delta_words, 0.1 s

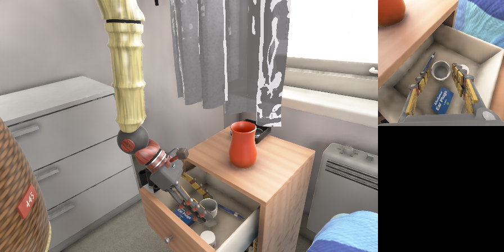R -1 497 461, 63 76 -16, -23 -2 -97, 64. Camera 1011, -4 46 89, 100 9 0

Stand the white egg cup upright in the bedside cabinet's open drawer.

R right 0 tipaway 0 open 11
